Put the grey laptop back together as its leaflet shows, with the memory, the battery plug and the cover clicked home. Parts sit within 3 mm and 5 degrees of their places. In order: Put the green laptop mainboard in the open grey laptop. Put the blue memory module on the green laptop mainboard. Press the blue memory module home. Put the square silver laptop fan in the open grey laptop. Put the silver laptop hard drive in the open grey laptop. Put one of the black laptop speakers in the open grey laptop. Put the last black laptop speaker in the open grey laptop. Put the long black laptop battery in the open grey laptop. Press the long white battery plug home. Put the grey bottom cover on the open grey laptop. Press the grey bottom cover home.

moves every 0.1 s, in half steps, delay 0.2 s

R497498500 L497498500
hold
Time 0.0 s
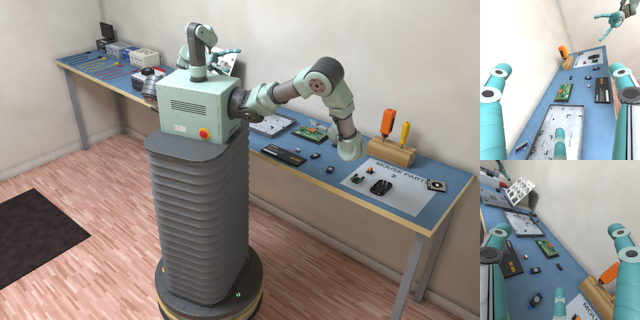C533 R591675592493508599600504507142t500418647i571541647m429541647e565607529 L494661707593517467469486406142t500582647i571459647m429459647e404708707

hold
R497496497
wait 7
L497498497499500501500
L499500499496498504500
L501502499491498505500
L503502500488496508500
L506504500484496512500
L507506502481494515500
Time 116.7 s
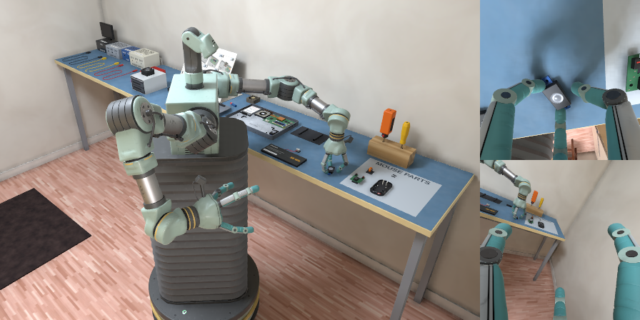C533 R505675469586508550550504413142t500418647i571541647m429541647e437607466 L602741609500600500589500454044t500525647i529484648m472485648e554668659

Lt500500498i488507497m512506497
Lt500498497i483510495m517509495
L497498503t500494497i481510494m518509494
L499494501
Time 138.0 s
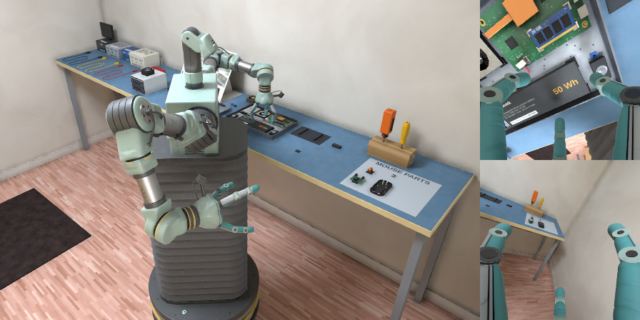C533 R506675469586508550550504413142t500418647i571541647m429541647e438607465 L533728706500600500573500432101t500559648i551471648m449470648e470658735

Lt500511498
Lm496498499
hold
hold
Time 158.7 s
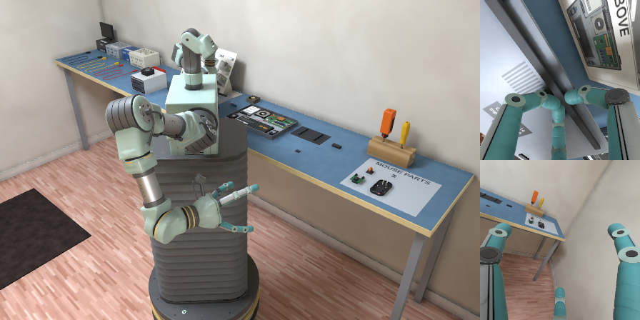C533 R505675470586508550550504413142t500418647i571541647m429541647e437608466 L459724786493599493567510574007t500516632i503493632m492493632e432651729

L607494424
L610494424500502500500t500475479i474521458
L608498423
L608500423
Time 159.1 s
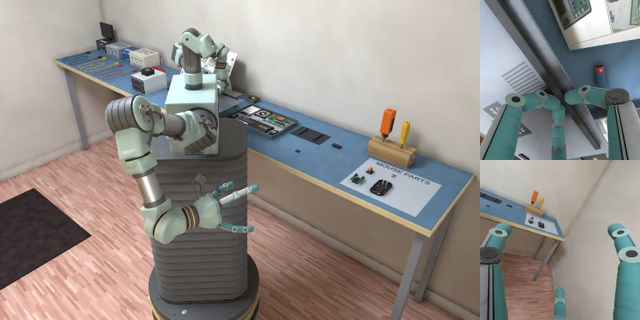C533 R505675470586508550550504413142t500418647i571541647m429541647e437607466 L476723774493600493567510574007t500516632i503493632m492493632e432651729

L608500423e550518516
L607500424497502500500
L608500426
L607502424
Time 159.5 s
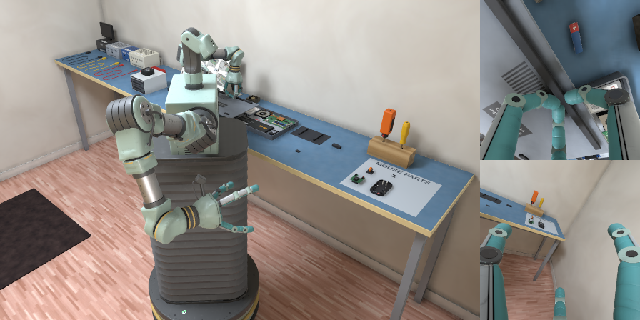C533 R505675470586508550550504413142t500418647i571541647m429541647e437607466 L495724761493600494568510573007t500516632i503493632m492493632e439652731

L607504424
L607506424500502500500
L602508428
L597512431
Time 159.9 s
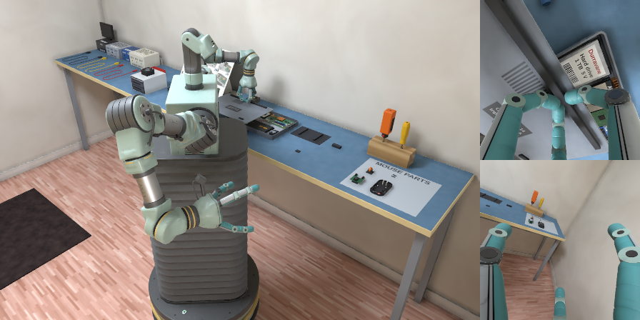C533 R505675470586508550550504413142t500418647i571541647m429541647e437607466 L514725748493599493568510572007t500516632i503493632m492493632e451655734

L578510443i474521457
L556508457
L529504479
L510500491
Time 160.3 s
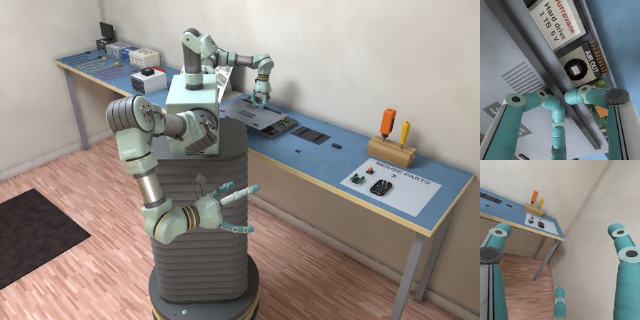C533 R506675470586508550550504413142t500418647i571541647m429541647e437607466 L532727736493600493569510572007t500516632i503493632m492493632e467659735

hold
hold
L499496499
hold
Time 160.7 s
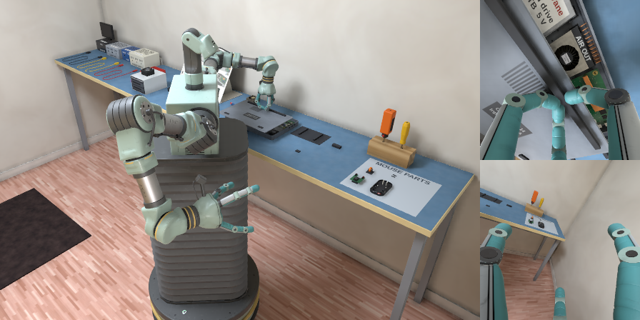C533 R505675470586508550550504413142t500418647i571541647m429541647e437607466 L536728733493600493569510572007t500516632i503493632m492493632e470660735

hold
hold
L499496499
Lt500475480i474521456
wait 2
L504498504
L512502513
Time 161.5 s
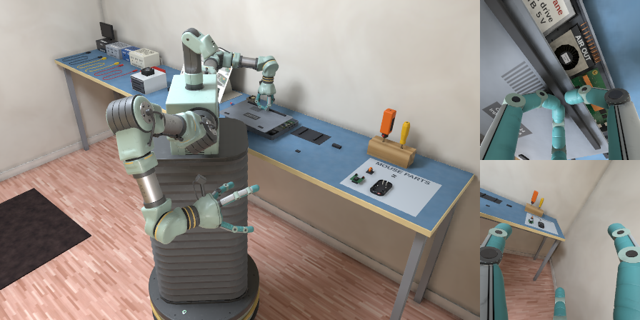C533 R505675470586508550550504413142t500418647i571541647m429541647e437607466 L536728733493600493569510572007t500516632i503493632m492493632e470660735

L523508528
L534514540
L536520543
L534524540501502499500
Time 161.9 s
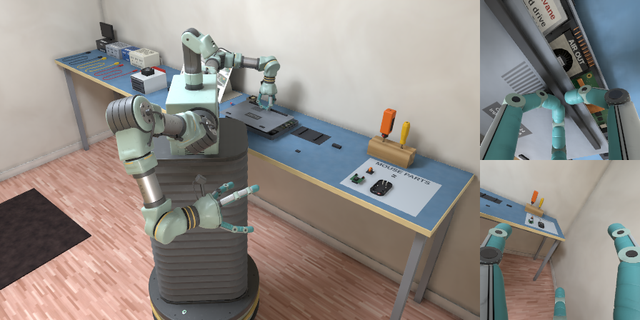C533 R505675470586508550550504413142t500418647i571541647m429541647e437607466 L539729736493600493569510572007t500516632i503493632m492493632e473660735

L523526528
L512524516
L504520504i474521455
L501512501
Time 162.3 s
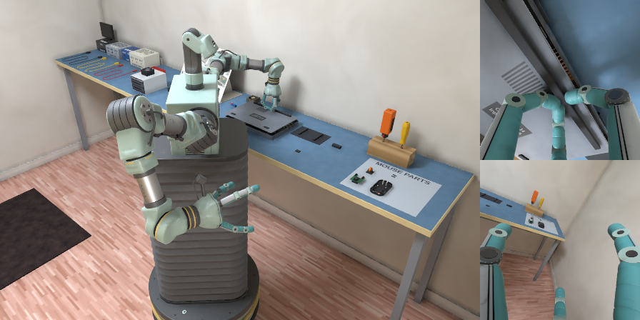C533 R506675470586508550550504413142t500418647i571541647m429541647e437608466 L544734742493600494569509571007t500516632i503493632m492493632e480663734

L499508499
L499504499t500480486i477517467m522515474
Lt500493496i490508491m509506493
L497498500t500501500i501500500m499500500
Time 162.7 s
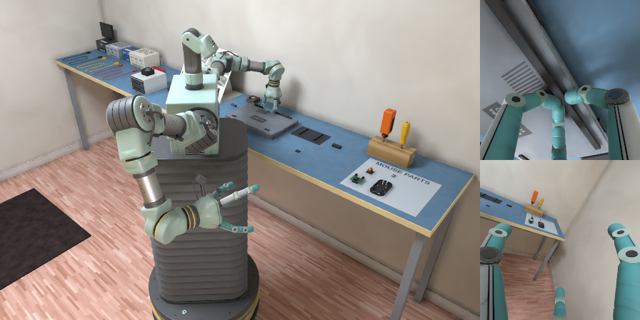C533 R505675470586508550550504413142t500418647i571541647m429541647e437607466 L545737743493600494570509571007t500516632i503493632m492493632e481664733

Lt500502500i502499500m498499500
Lt500503500i503498500m497498500
Lt500504500i503498500m497498500
Lt500509500i514495500m492496500
Lt500509501i513496500
